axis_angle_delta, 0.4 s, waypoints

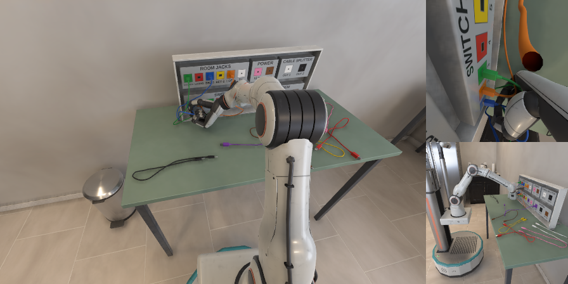R 755 202 97, 36 93 0, -1 0 -100, 0, tips 23 60 152, 27 73 153, 10 64 89, -14 60 80, -31 59 72. Base. Camera 22 149 583, 71 -7 -70, -10 -100 0

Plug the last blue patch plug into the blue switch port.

position: 1.0 0.7 0.4; rotation: -0.27 -0.80 0.53 0.6; thumb: 0.7 2.8 -1.8; index: 0.6 -2.7 -1.9; middle: 0.0 0.0 0.0; ring: 0.0 0.0 0.0; little: 0.1 0.0 0.0
base: 0.0 0.0 -0.1
